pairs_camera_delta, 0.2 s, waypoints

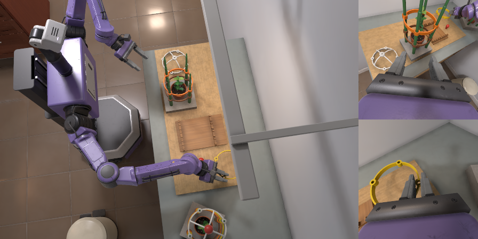R 209 267 1384, 82 36 44, -26 92 -29, 17. L -175 -264 1394, 72 54 43, -48 84 -25, 60. Base. Camera 1477, -2 -30 -95

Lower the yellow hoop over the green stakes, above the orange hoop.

R: position x=-4 y=-16 z=-16 rotation rx=+0.0 ry=-0.5 rz=-1.4 grip=-17 | L: position x=+0 y=+0 z=+0 | base forward=+0 left=+0 turn_left=+0.0
